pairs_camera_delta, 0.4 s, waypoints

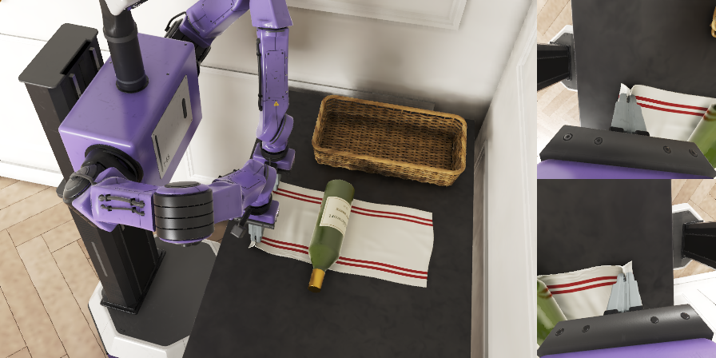R -28 134 1421, -1 63 78, -97 -21 16, 3. L 13 12 1522, 0 63 77, 96 21 -17, 3. Base. Camera 1992, 0 -63 -78

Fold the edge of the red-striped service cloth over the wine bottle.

R: position x=+43 y=-40 z=-68 rotation rx=+0.0 ry=+0.1 rz=+0.0 grip=+3 | L: position x=+46 y=-40 z=-68 rotation rx=+0.0 ry=+0.0 rz=+0.1 grip=-3 | base forward=+0 left=+0 turn_left=+0.0
